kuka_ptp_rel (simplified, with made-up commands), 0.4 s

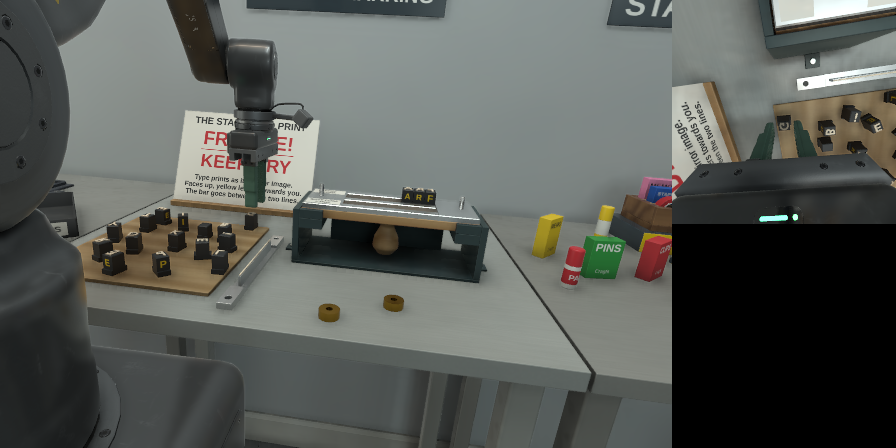R joints -7 52 77 -1 51 102, 619 -2 59, 0 -1 -100, -100 8 0, 27. Torso joints 468. Base. Camera -85 -207 251, 95 8 -31, 10 -99 6

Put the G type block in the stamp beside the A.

PTP_REL {A1 -0.33, A2 0.65, A3 -0.21, A4 0.37, A5 -0.35, A6 0.13}
